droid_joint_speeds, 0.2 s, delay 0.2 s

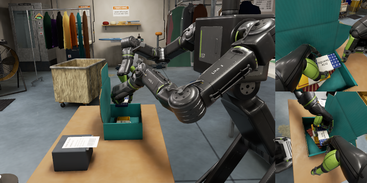R joints 27 60 -20 119 84 -89 6, 363 -260 170, -36 3 -93, 74 62 -26, 62, tips 15 -6 124, 15 100 125, 6 44 74, -10 40 66, -22 39 60. L joints 55 10 -77 99 27 -62 87, 436 -171 122, -10 -53 -84, -98 20 -1, 35, tips 16 -13 124, 15 -81 126, 6 -45 63, -10 -42 56, -22 -42 51. Torso joints 435. Base. Camera 575 826 458, -20 -94 -28, -98 22 -2

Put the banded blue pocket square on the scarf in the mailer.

[-0.01, 0.00, 0.01, -0.01, 0.00, 0.00, -0.01, 0.35, 0.000, 0.000, 0.000, 0.000, 0.000, 0.000, 0.000, 0.000, 0.000, 0.000, 0.000, 0.000, 0.000, 0.000, 0.000, -0.17, 0.09, -0.05, -0.06, -0.15, 0.19, -0.02, 0.80, 0.000, 0.000, 0.000, 0.000, 0.000, 0.000, 0.000, 0.000, 0.000, 0.000, 0.000, 0.000, 0.000, 0.000, 0.000, 0.000, 0.000, 0.000, 0.00]
